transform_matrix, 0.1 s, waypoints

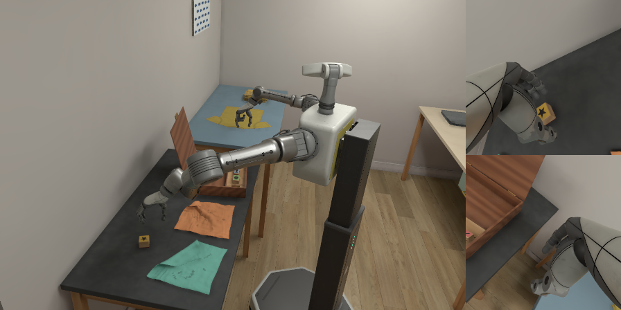R 696 -456 195, -14 5 -99, 83 55 -9, 34, tips 13 16 134, 16 85 135, 7 47 80, -11 43 71. L 579 501 112, 0 0 -100, -78 -63 0, 64, tips 12 -11 134, 25 -91 136, 7 -91 135, -12 -92 132. Base. Camera -367 1445 1118, 45 -76 -46, -85 -53 4
right matrix: -0.543 0.828 -0.138 0.696 0.831 0.554 0.054 -0.456 0.121 -0.086 -0.989 0.195; gripper: 0.034; thumb: 0.013 0.016 0.134; index: 0.016 0.085 0.135; middle: 0.007 0.047 0.080; ring: -0.011 0.043 0.071
left matrix: 0.628 -0.778 0.000 0.579 -0.778 -0.628 0.005 0.501 -0.004 -0.003 -1.000 0.112; gripper: 0.064; thumb: 0.012 -0.011 0.134; index: 0.025 -0.091 0.136; middle: 0.007 -0.091 0.135; ring: -0.012 -0.092 0.132
base: 0.000 0.000 0.000

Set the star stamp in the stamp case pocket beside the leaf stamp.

right matrix: -0.543 0.828 -0.139 0.696 0.831 0.554 0.054 -0.457 0.122 -0.086 -0.989 0.195; gripper: 0.035; thumb: 0.012 0.015 0.134; index: 0.017 0.085 0.135; middle: 0.007 0.047 0.081; ring: -0.011 0.043 0.072
left matrix: 0.600 -0.800 0.003 0.584 -0.800 -0.600 0.002 0.558 0.000 -0.004 -1.000 0.092; gripper: 0.065; thumb: 0.012 -0.010 0.134
base: 0.000 0.000 0.001
